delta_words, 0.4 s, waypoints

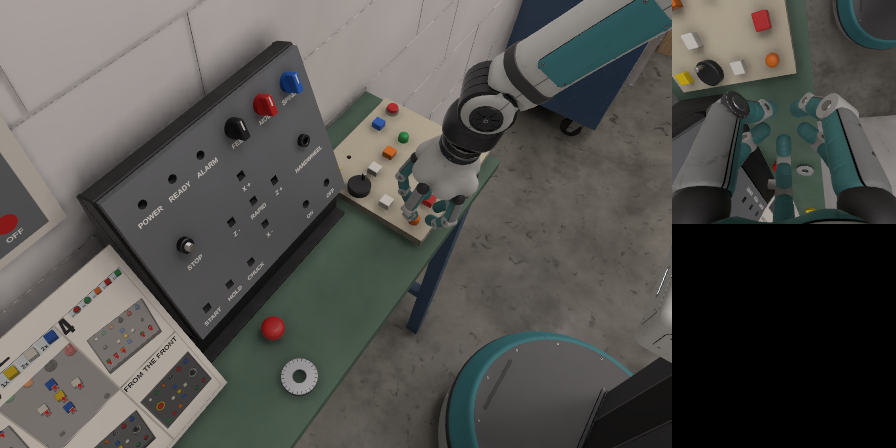R 169 708 519, -15 99 6, -22 3 -98, 32, tips 0 -24 146, 23 -7 146, 14 19 146, -14 19 146, -23 -7 147. Base. Camera 831, 3 83 56, 100 -4 0

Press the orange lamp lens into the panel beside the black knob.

R right 7 down 65 away 52 tipnear 3 ccw 3 tipright 9t500501500i501500500m500500500r500500500l500500500 B500500500
